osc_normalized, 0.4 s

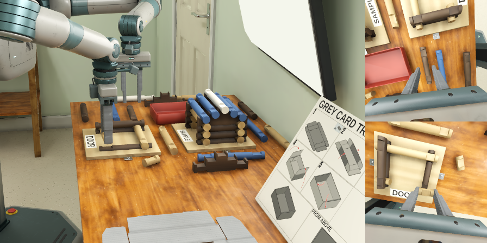R 491 -236 58, 0 0 -100, 44 -90 0, 47. L 475 102 71, 1 0 -100, -94 -34 0, 40. Base. Camera 956 -1640 620, -16 93 -33, 98 18 2

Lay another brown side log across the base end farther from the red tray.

[-0.007, 0.010, -0.010, -0.012, 0.000, -0.028, 0.42, -0.002, 0.011, -0.001, 0.001, 0.001, 0.020, 0.38, 0.000, 0.000, 0.000]
